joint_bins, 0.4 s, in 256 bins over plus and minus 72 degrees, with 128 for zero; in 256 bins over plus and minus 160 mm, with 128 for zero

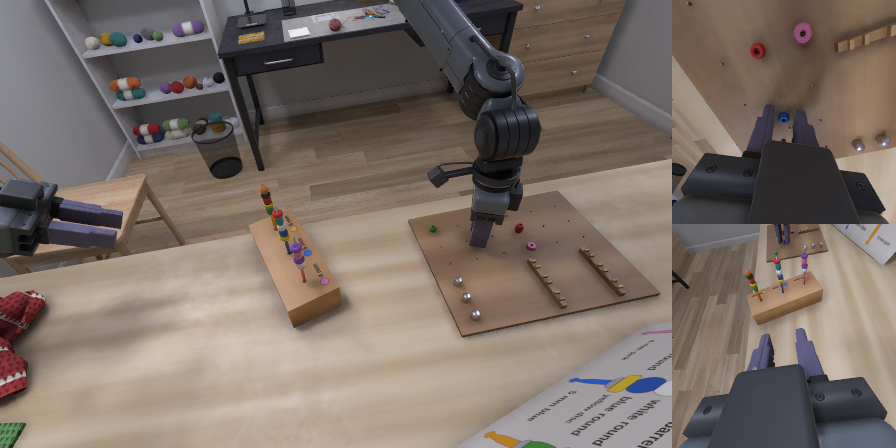R joints 2 68 -65 99 -20 28 10, 211 -225 191, 6 85 -52, 100 -7 0, 30. L joints -14 8 11 77 -22 -63 64, 289 351 23, 0 0 -100, 81 -59 0, 27. Torso joints 786. Base. Camera 648 17 512, -70 14 -70, 29 95 -10

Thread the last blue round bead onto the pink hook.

128 128 128 128 128 128 128 83 128 128 128 128 128 128 128 0 128 128 128 128
